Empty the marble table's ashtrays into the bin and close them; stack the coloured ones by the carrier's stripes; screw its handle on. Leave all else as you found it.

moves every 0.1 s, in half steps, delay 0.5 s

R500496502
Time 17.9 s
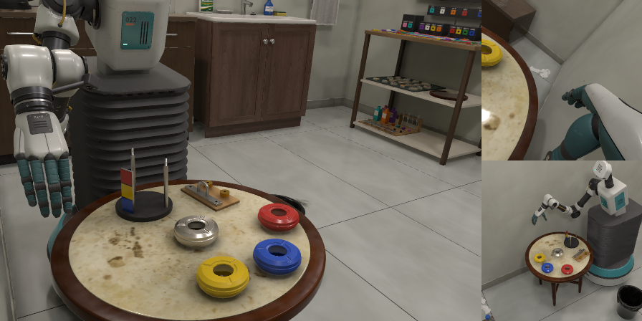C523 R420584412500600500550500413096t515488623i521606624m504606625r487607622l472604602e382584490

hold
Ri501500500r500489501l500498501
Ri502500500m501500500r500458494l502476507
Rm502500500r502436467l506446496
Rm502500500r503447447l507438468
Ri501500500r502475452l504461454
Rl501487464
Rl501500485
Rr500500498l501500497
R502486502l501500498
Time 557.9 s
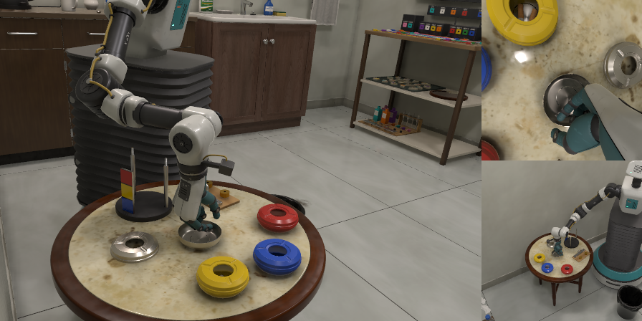C523 R485622458547572551448569450005t515533624i515562626m507544575r490540566l478539559e414562501

R502504504482488512500
R500508502
R496506498502498498500
R494502494508498494500
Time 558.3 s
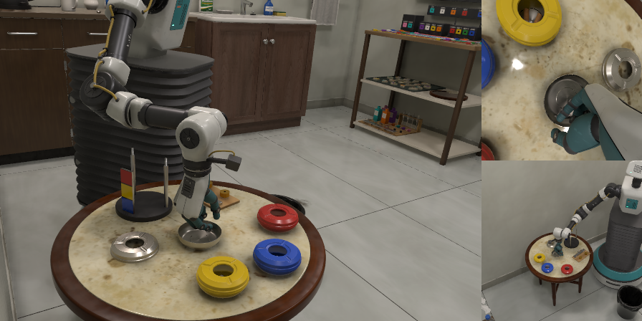C523 R485622458538580547448561440004t515533624i515561626m507544575r490540566l478539559e416565504

R494502496514500490500
R496502500516500490500
R498502500516500490500t500501500
R500502502514500490500t500502500i500503500
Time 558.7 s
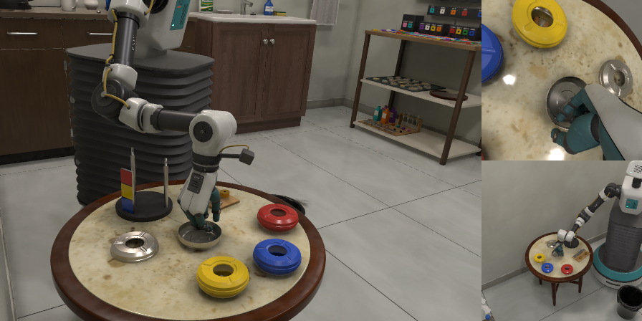C523 R485624459528588539449548429004t515533624i515561626m507544575r490540566l478539559e420570510

R500502502512500490500t500503500
R498502502510500492500t500504500
Rt500505499i499504501
Rt500506499i499505501
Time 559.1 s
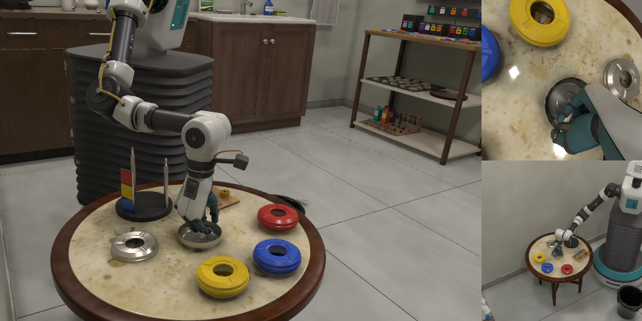C523 R484625458532583546452556433005t515531624i516559625m507544575r490540566l478539559e418567506

hold
Rt500507499i499505502
Rt501507498i499505502
R500496504i499506502
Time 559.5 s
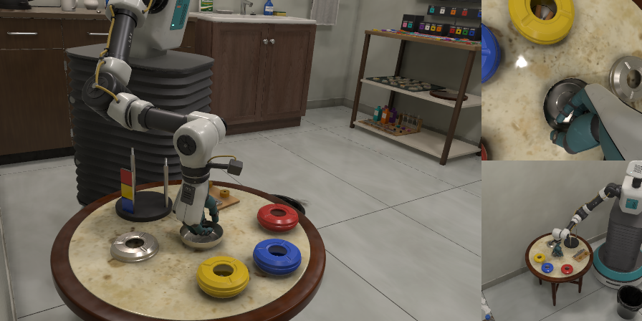C523 R484625458537576553456565438006t515530625i516558624m507544575r490540566l478539559e417564504

R500492506t501507498
R500492506494500504500t501507498
R502494508488500510500
R504496510486500510500
R504498508488498508500t500503499
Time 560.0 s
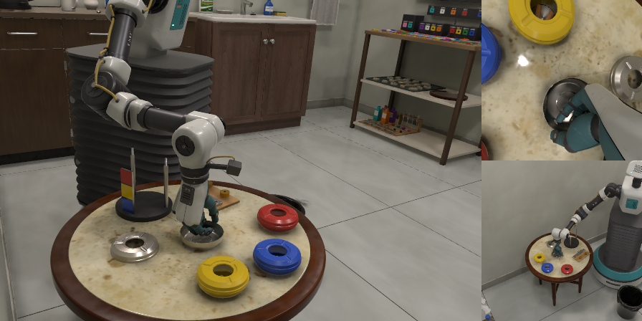C523 R485625458538576554457566438005t515531625i516559625m507544575r490540566l478539559e416564503

R500502506
R498506504496500502500t500501500i500501500
R498508502t500501500i500501500
R498510504t500501500i499501500
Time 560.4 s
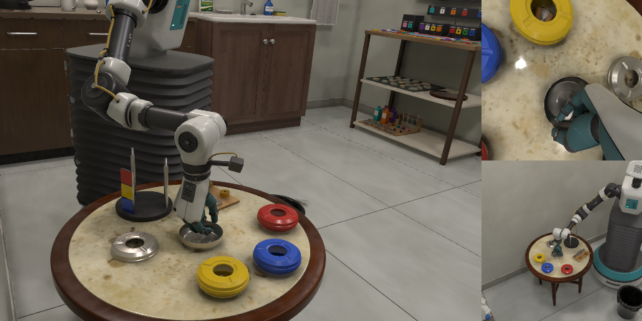C523 R485624458535579551455562436003t515535624i515562626m507544575r490540566l478539559e417565504

R500508504t500501500i499502501
R500506506502500500500t500502499
Ri499504501
Ri499505501
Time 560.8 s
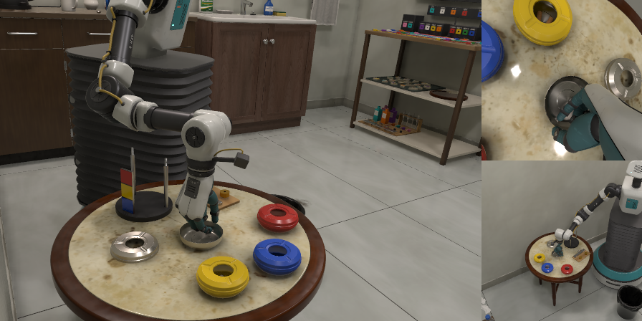C523 R485624458532583546453556432002t515535624i515562626m507544575r490540566l478539559e418567507

Ri499506501
Rt501509498i501496499m500500499
R502502506t501515495i502488496m500500497r500500497l501500498
Rt502521493i503482493
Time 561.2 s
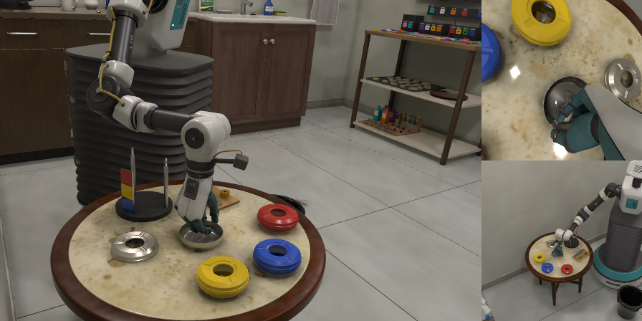C523 R484625458532583545453556432004t515532625i516558625m507544575r490540566l478539559e418567507

R502500506m500500497l501500497
Rm500500497r500500497
Ri502490496m500500497l501500498
Rm500500497r500500497l500500498
Rm500500497r500500497l500500498
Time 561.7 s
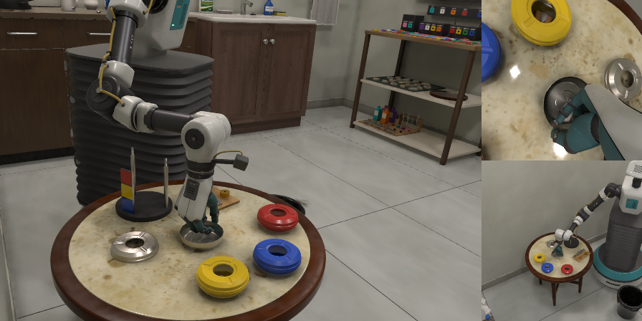C523 R484625458532583546453556432003t515532624i516557624m507544574r490540565l479539559e418567507

Rt502520493i501490496m500500497l500500498
Rm500500497r499501497l500501498
Ri502490496m500500497l500501498
Rm500500497
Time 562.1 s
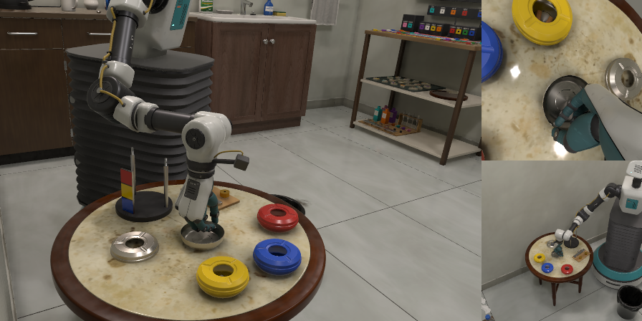C523 R485625458532583546453556432000t515535624i517550622m507544569r491540561l479539556e418567507

Rt503521493m500501498r500501499l500501499
Ri502489495m500501498l500501499
R500500504r500502499
R500498504t502521492l500501499
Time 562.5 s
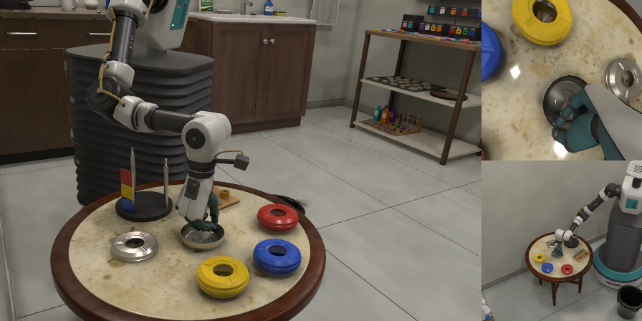C523 R485625458532583546453556432000t515535624i517550622m507544566r490540558l479540553e418567507

hold
Rr500501499
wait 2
R500496502t502519493i500490496m500500501r500500501l500500501
R500494502t501511497i499497499m500499505r500499504l501498502
